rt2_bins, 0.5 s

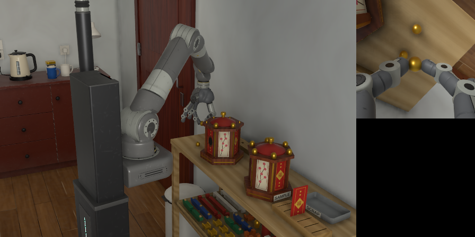R 579 346 124, -1 1 -100, -41 91 1, 16, tips 0 -21 176, 30 94 176, 0 18 178, -30 94 176. Base. Camera -559 -1283 826, 49 81 -33, 85 -52 0

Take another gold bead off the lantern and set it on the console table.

0 124 136 60 125 127 123 254 128 128 128 128 128 128 128 128 128 128 128 128 128 128 128
